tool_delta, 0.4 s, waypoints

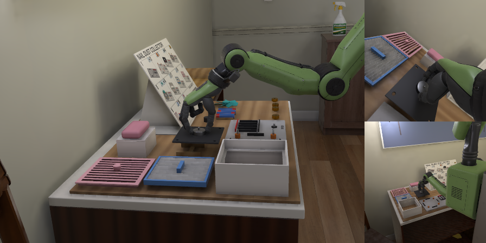R 25 380 1144, 0 100 0, -100 0 9, 30, tips 15 23 124, 24 69 125, 6 68 125, -10 42 56. Base. Camera 1238, -2 30 95, 100 6 0

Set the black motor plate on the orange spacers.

R486387483500500501485t502517496i499491498m500492497r500500501 B500500500
